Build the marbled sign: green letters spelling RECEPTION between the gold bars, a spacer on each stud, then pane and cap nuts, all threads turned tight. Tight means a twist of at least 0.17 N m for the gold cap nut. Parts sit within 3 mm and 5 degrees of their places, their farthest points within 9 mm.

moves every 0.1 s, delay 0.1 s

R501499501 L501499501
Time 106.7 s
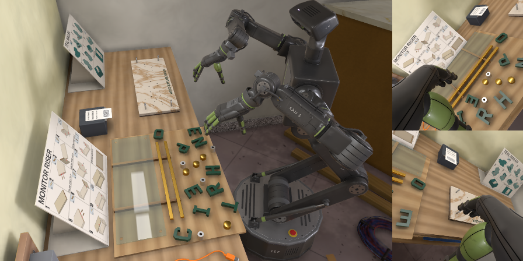C541 R517687550500600499401500516096t515488623i521606624m504606625r487607622l472604602e551652623 L526676455499600500599501485096t515512623i521394624m504394625r487393622l472396602e609658413

hold
Li501500500r500511501l500502501
Li502500500m501500500r500542494l502524507
Li502500500m502500500r502563467l506554496
Lr503549448l507560468
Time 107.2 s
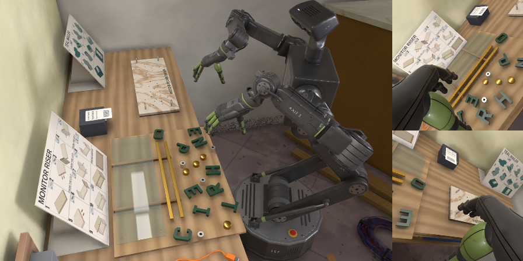C541 R517687550500600500401500516096t515488623i521606624m504606625r487607622l472604602e551652622 L526676455499600501599501485096t515512623i523395624m505394625r488439612l474425609e609658413

Ll505537455
Ll501510466
Ll500500486
Lr500500498l500498495
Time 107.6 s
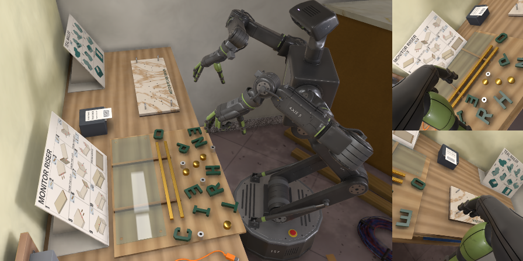C541 R517687550500600500401500516096t515488623i521606624m504606625r487607622l472604602e551652622 L526676455499600501599501485096t515512623i523394624m506394625r490460570l478462563e609658413

Lr500499496l500499497
Ri501500500r500489501l500498501
Ri502500500m501500500r500458494l502476507 Lr500500498
Ri502500500m502500500r502437467l506446496
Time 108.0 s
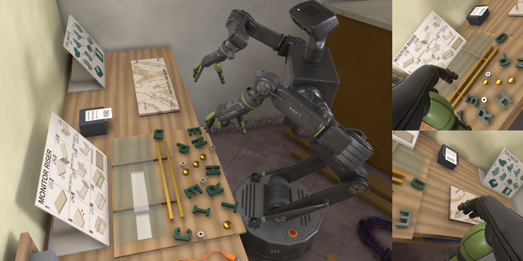C541 R517687550500600500401500516096t515488623i522605624m504606625r487588622l472597606e551652622 L526676455499600501599501485096t515512623i523394624m506394625r490460567l478461560e609658413

Rm502500500r503451448l507440468
Rl505463455
Rl501490466
Rl500500486
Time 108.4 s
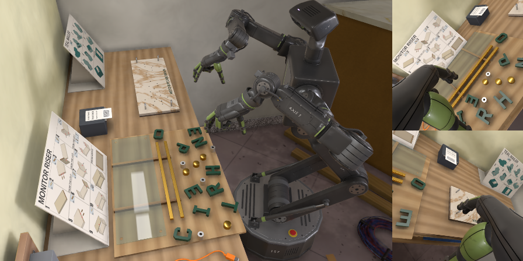C541 R517687550500600500401500516096t515488623i523606624m506606625r490540571l479538566e551652622 L526676455499600501599501485096t515512623i523394624m506394625r490460567l478461560e609658413

Rr500500498l500502495
Rr500501496l500501497
R502501499498500499500
R504502496495501497500r500500498e500500501
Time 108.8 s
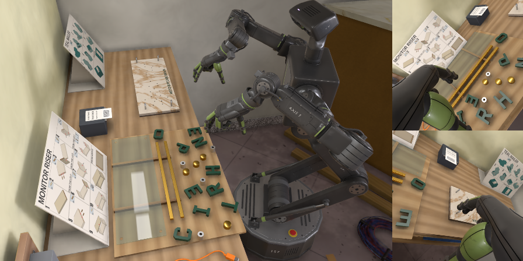C541 R517688549500600498401500516096t515488623i523606624m506606625r490540567l478539560e551652623 L526676455499600501599501484096t515512623i523394624m506394625r490460567l478461560e609658413

R506504494492502496500r500500499e501499502
R509505491490502494500e501500503
R512506488487503491500e501501504
R515505485484505489500e502500505
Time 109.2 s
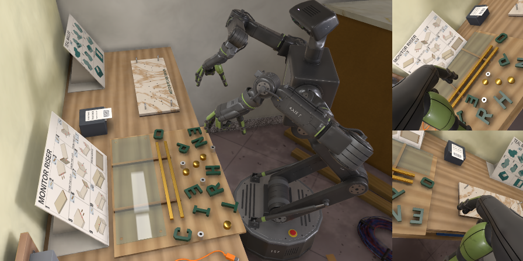C541 R521690544509598483402512518096t515488623i523606624m506606625r490540566l478539560e552652624 L526676455499600501599501484096t515512623i523394624m506394625r490460567l478461560e609658413

R518505482481507486500e502502506
R520502480478508484500e502503507
R522499478476511481500e503502509
R524494477475513477500e503502509
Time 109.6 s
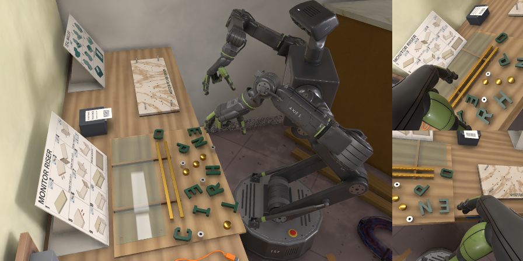C541 R530691534527583451412541522096t515488623i523606624m506606625r490540566l478539560e553653628 L526676455499600501599501485096t515512623i523394624m506394625r490460567l478461560e609658413

R524489476473516473500e503503510
R523483476472519469500e504503511
R520476478472521465500e505503512
R515469480472523462500e505504512
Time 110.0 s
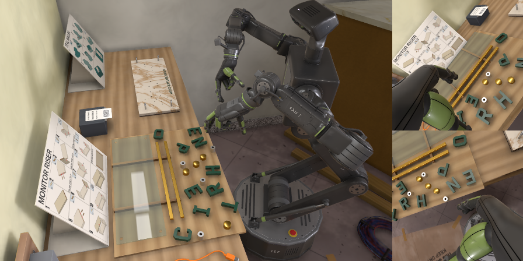C541 R540682521536539415447583516096t515488623i523606624m506606625r490540566l478539560e555654632 L526676455499600501599501485096t515512623i523394624m506394625r490460567l478461560e609658413

R508464483472526458500e505504513
R500460488472528453500e506504513
R490458494472528449500e507504514
R479458501472529446500e507506514
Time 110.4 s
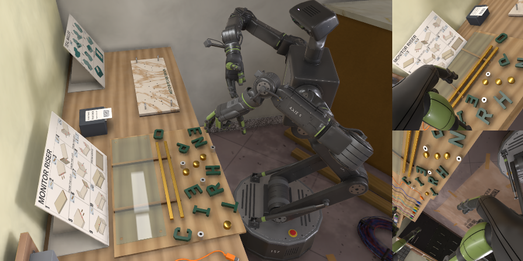C541 R539663515503483402514598483096t515488623i523606624m506606625r490540566l478539560e558655638 L526676455499600501599501484096t515512623i523394624m506394625r490460567l478461560e609658413

R469462508473529444500e507506514
R461468516472529441500e507506514
R455477524472529439500
R451488532471529438500
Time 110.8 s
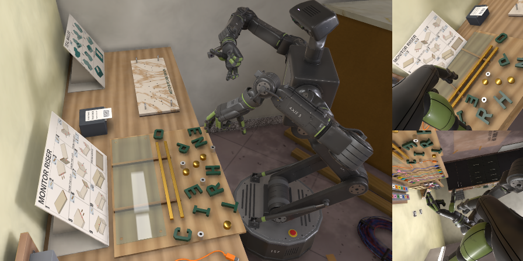C541 R520649522438472427561541432096t515488623i523606624m506606625r490540566l478539560e561656644 L526676455499600501599501484096t515512623i523394624m506394625r490460567l478461560e609658413

R450499537470529440500
R452509541470529442500
R457518544471529444500
R464526544472530448500e507498507
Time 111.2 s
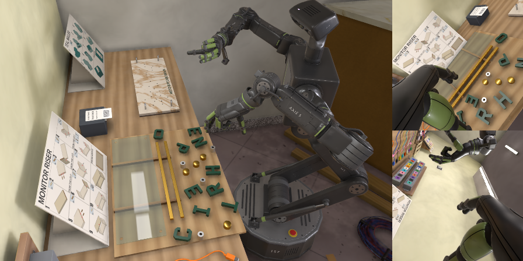C541 R497654541408520466524459412096t515488623i523606624m506606625r490540566l478539560e565658649 L526676455499600501599501484096t515512623i523394624m506394625r490460567l478461560e609658413

R471531544473531452500e506496505
R480533544475532457500e505496503
R488534543477533461500e505494503
R495535541480533465500e504492501
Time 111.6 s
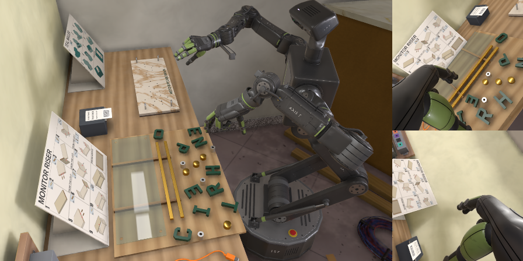C541 R488671561429569488449437441096t515488623i523606624m506606625r490540566l478539560e568657652 L526676455499600501599501485096t515512623i523394624m506394625r490460567l478461560e609658413

R501532538483532469500e503491499
R507530536486531472500e502492499
R512527535488531475500e502492498
R515523532491530479500e502491498
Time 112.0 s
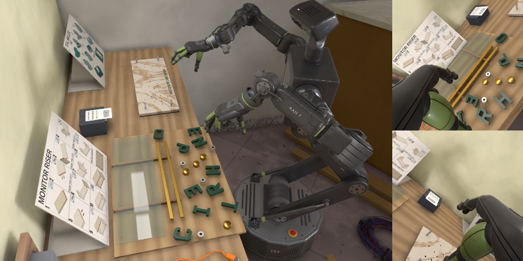C541 R492686577460592495409460490096t515488623i523606624m506606625r490540566l478539560e569654652 L526676455499600501599501484096t515512623i523394624m506394625r490460567l478461560e609658413

R518520529493528481500e501492497
R519516527495526483500e501492497
R520514525497523486500e501493497
R519510521499520488500e501494498
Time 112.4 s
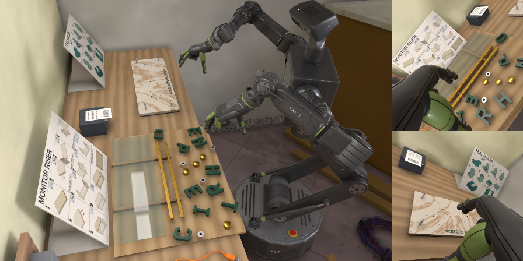C541 R501695589483599497406485531096t515488623i523606624m506606625r490540566l478539560e570651651 L526676455499600501599501485096t515512623i523394624m506394625r490460567l478461560e609658413

R518507518500518490500e500495498
R516506515500515492500e500496498
R514504512500512493500e501496499
R511502510500509495500
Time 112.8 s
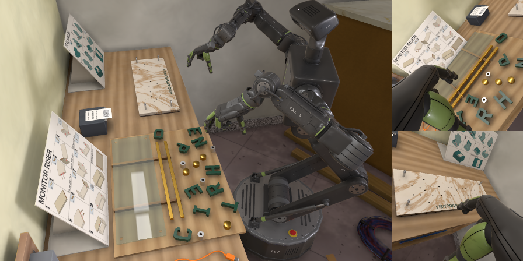C541 R509698596496600499415497552096t515488623i523606624m506606625r490540566l478539560e571649651 L526676455499600501599501484096t515512623i523394624m506394625r490460567l478461560e609658413

R507501507501506497500
R504500504501504498500
hold
R501499501
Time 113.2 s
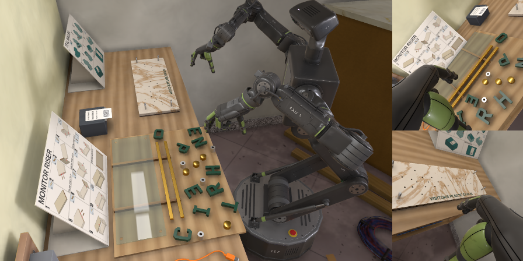C541 R511698598499600500419499558096t515488623i523606624m506606625r490540566l478539560e571649651 L526676455499600501599501485096t515512623i523394624m506394625r490460567l478461560e609658413

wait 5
R501499502
hold
hold
L500499502
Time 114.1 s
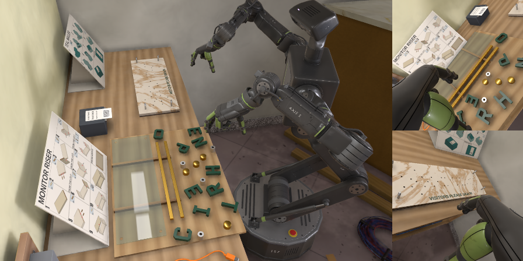C541 R511698598499600500418499558096t515488623i523606624m506606625r490540566l478539560e571649651 L526676455499600501599501484096t515512623i523394624m506394625r490460567l478461560e609658413

L498503505
L496508510
L491516518
L486523524
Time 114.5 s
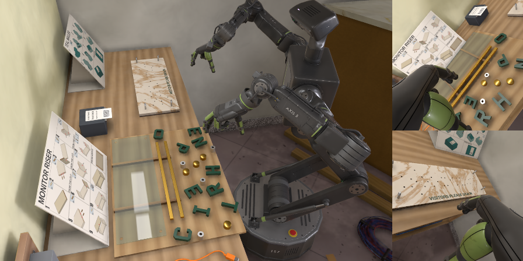C541 R511698598499600500418499558096t515488623i523606624m506606625r490540566l478539560e571649651 L524680459499600500599501485096t515512623i523394624m506394625r490460567l478461560e606659412

L485524525
L487522524
L488521523e479497503
L487524524e488470510
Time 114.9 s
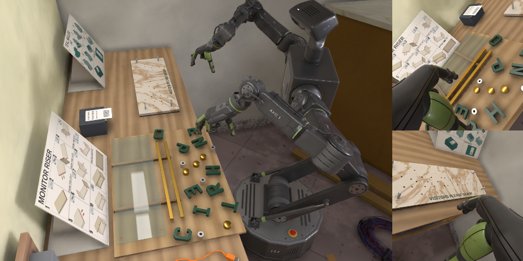C541 R511698598499600500418499558096t515488623i523606624m506606625r490540566l478539560e571649651 L517691469500600501599500485096t515512623i523394624m506394625r490460567l478461560e595661412

L485527528499500500500e485458514
L484527530e474466517
L484527528
L488521522
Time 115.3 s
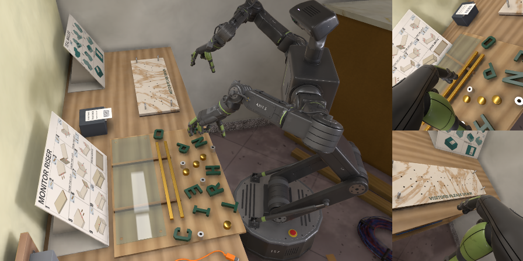C541 R511698598499600500418499558096t515488623i523606624m506606625r490540566l478539560e571649651 L510703481500600499599500484096t515512623i523394624m506394625r490460567l478461560e585645420

L493513514
L498506507
hold
hold
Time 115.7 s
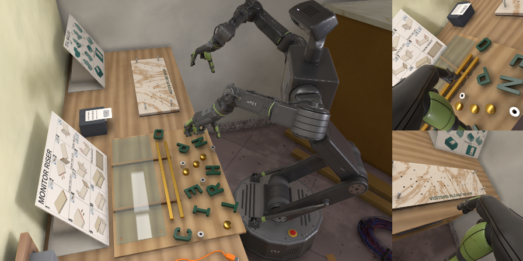C541 R511698598499600500418499558096t515488623i523606624m506606625r490540566l478539560e571649651 L508707485500600500599500484096t515512623i523394624m506394625r490460567l478461560e580642423

hold
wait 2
L501498500
L502497500
hold
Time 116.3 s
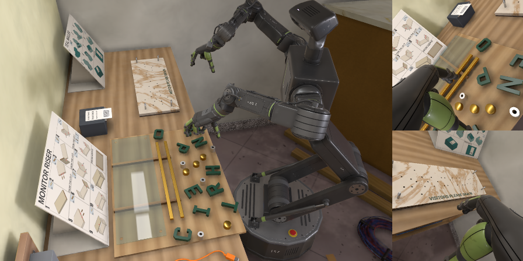C541 R511698598499600500418500558096t515488623i523606624m506606625r490540566l478539560e571649651 L508707485500600500599500484096t515512623i523394624m506394625r490460567l478461560e581642423

hold
L501499501
hold
B500502501
B501508506
B501518513
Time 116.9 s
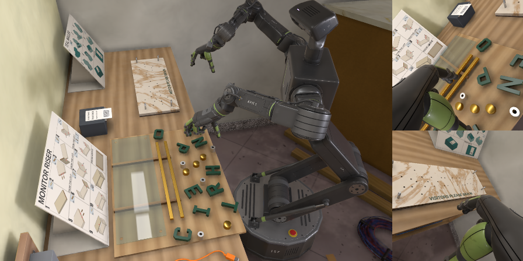C541 R511698598499600500418500558096t515488623i523606624m506606625r490540566l478539560e570649649 L509707485500600500599500485096t515512623i523394624m506394625r490460567l478461560e581641422

B501528521
B502538528
B502546534
B502552538
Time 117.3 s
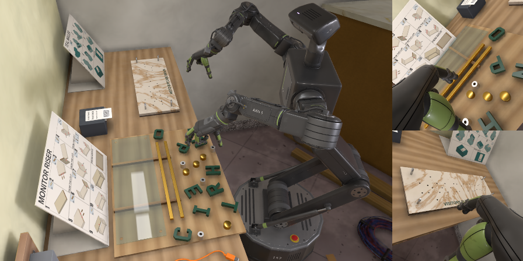C541 R504698576499600499414500552096t515488623i523606624m506606625r490540566l478539560e558649629 L510707463500600499600500492096t515512623i523394624m506394625r490460567l478461560e588642403

B502556542
B502559544
B502560544
B502558543
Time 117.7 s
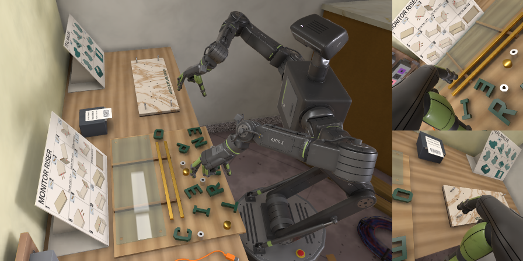C541 R497698536499600499408500540096t515488623i523606624m506606625r490540566l478539560e543649595 L517707424500600500600500505096t515512623i523394624m506394625r490460567l478461560e603642375

B502555540
B502551537
B501544533
L502503492501500500500 B501535526
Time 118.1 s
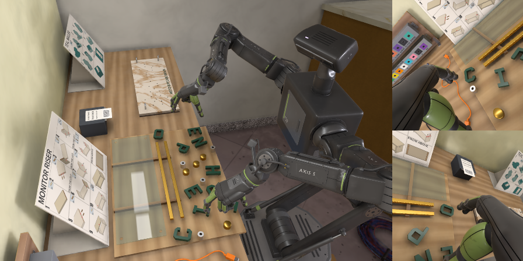C541 R494698498499600499404500529096t515488623i523606624m506606625r490540566l478539560e533648561 L528706391500600499599500516096t515512623i523394624m506394625r490460567l478461560e620644350

B500525519
B500514511
hold
L501500499
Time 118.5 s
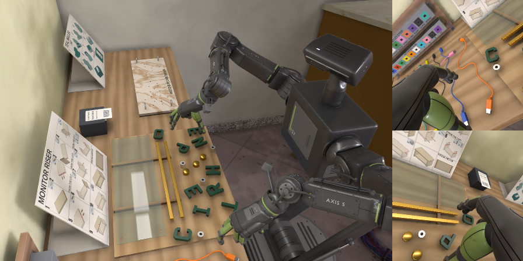C541 R495698482499600499403499524096t515488623i523606624m506606625r490540566l478539560e531648551 L534706376500600500598500521096t515512623i523394624m506394625r490460567l478461560e625643343

hold
hold
hold
hold
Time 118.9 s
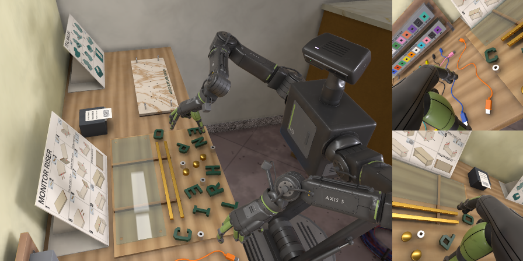C541 R495698483500600499403500524096t515488623i523606624m506606625r490540566l478539560e531648550 L533707377500600500598500521096t515512623i523394624m506394625r490460567l478461560e625644343

hold
hold
R502503494t500508501i500489501m500492500 L504501496
R504506486t500512501i500485501m500488500 L507501491
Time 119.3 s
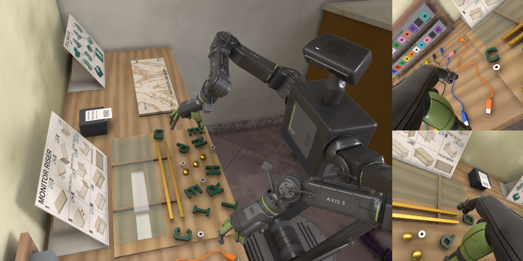C541 R495698482499600499403500524096t515488623i523605624m506606625r490540566l478539560e530648550 L533707376500600500598500521096t515512623i523394624m506394625r490460567l478461560e625645343

R507510474t500514501i500487500m500488500 L512500484
R509514463t500505500i501496500m500495500 L516500479
R510518457t500505500i501498500m500495500 L518500476
R510519456t500504500i500498500m500499500e492505466 L518500476
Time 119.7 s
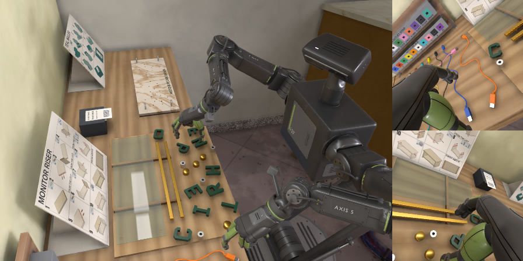C541 R497703470499600499403500524075t515501624i524590625m506593625r490540566l478539560e526650536 L538707370500600500598500521096t515512623i523394624m506394625r490460567l478461560e634657339

R510520455t500512500i499493500m500495500r500500498l501500498e494505465 L515500482e512511500
R510519455t500504500i500498500m500498500r500500499l501500499 L511500488e508498502
R510520456t500498500i500502500m500498500r500500501 Le502497501
R510520455r500500501l500500501
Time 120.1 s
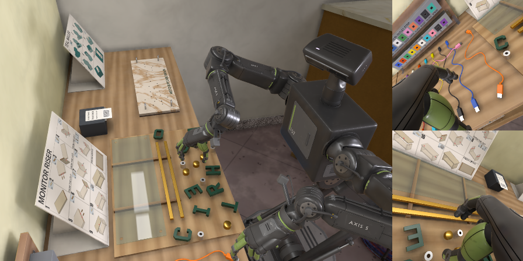C541 R501711450499600500403500524063t515509624i524586625m506589625r490540565l479539559e524653515 L542707364500600500598500521096t515512623i523394624m506394625r490460567l478461560e639662339

R511520454
R510519455
R509519458t500499500 L505501498
R509520463e502530474
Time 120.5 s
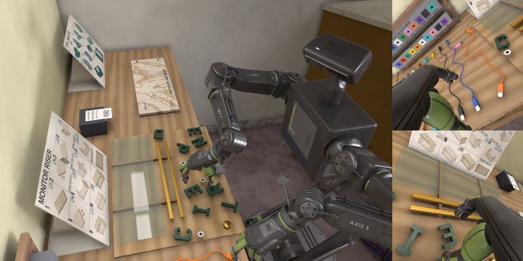C541 R505720431499600500403500524069t515505624i524589625m506589625r490540566l479539560e526660496 L542707364500600500598500521096t515512623i523394624m506394625r490460567l478461560e638662339

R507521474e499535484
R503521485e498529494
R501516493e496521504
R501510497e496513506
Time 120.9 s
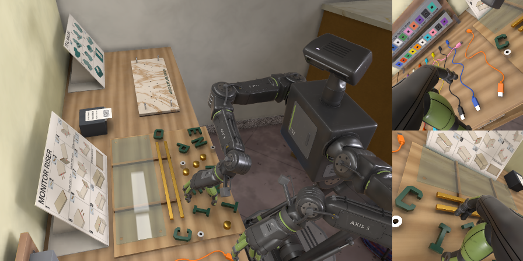C541 R507729421500600500403500524070t515504624i524589625m506589625r490540566l479539560e526673489 L542707364500600500598500521096t515512623i523394624m506394625r490460567l478461560e639662339

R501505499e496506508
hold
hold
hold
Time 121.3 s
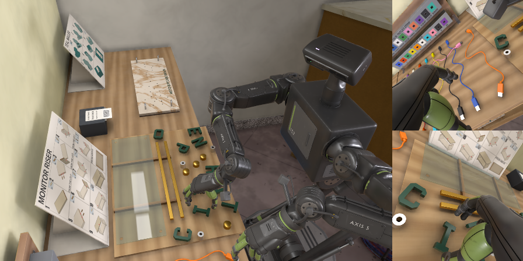C541 R507730421499600499403499524070t515504624i524589625m506589625r490540566l479539560e526674489 L542706364500600500598500521096t515512623i523394624m506394625r490460567l478461560e639662339

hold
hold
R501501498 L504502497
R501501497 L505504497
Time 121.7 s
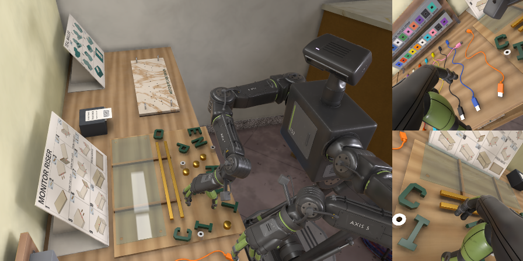C541 R507730421499600499403500524070t515504624i524589625m506589625r490540566l479539560e526674489 L542707364500600500598500521096t515512623i523394624m506394625r490460567l478461560e639662339

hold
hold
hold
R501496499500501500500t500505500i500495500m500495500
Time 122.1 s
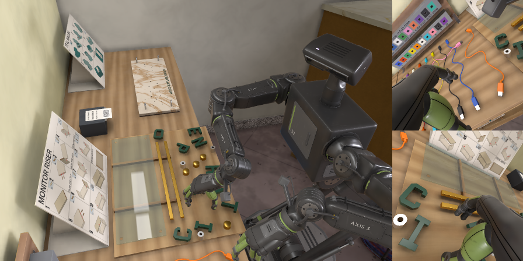C541 R507730420499600499403500524070t515504624i524589625m506589625r490540566l479539560e526674489 L542707364500600500598500521096t515512623i523394624m506394625r490460567l478461560e639662339

R501491501
R501487509500503500500i500495500m500495500
R501486521500506500500t500504500i500496500m500496500
R500491535500509500500i500498500m500498500e488486535
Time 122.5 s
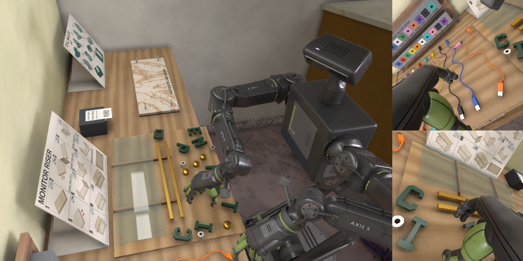C541 R508726424499600499404500528060t515509624i523584625m506584625r490540566l479539560e525672492 L542707364500600500598500521096t515512623i523394624m506394625r490460567l478461560e639662339

R500496545501512500500t501516499i500492500m500492499r500500498l500500498e489480539
R500499551501514500500t500505500i500497500m500497500r500500499l500500499e491478543
R501501552501514500500t500498500i500501500m500501500r500500501l500500501e494477544
R501501552501514499500i500503500m500503500r500500501l500500501e496480545 L504501497
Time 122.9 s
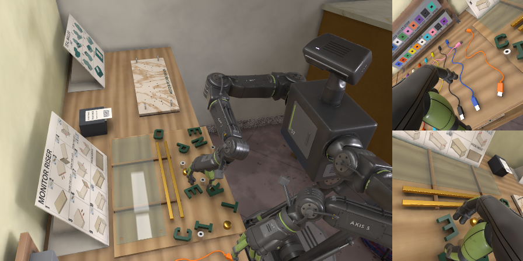C541 R507724444499600499411499545045t515519624i523578625m506578625r490540565l479539559e522663507 L542707364500600500598500521096t515512623i523394624m506394625r490460567l478461560e639662339

R501500552501514499500e499480545
R501501552501514499500e504474544
R501501552501514500500e506476544
R501500552501515500500e506486546
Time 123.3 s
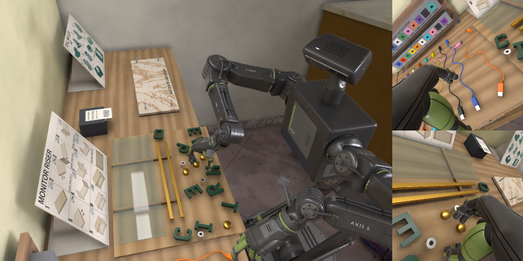C541 R507724467499600500422499562053t515513624i524580625m506581625r490540566l478539560e523653523 L542707364500600500598500521096t515512623i523394624m506394625r490460567l478461560e639662339

R501500552500515499500
R500500552501514499500
R500501551501514500500
R501502548501513500500
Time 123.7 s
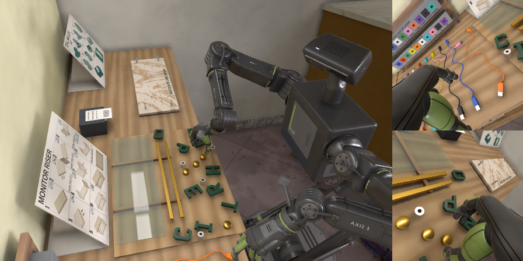C541 R507724491499600500437500578053t515513624i524580625m506581625r490540566l478539560e526653542 L542707364500600500598500521096t515512623i523394624m506394625r490460567l478461560e639662339

R501503544501512500500e515504546
R501508532501509500500e512505535
R501513519501505500500e507509522
R501513508501503500500e503510514
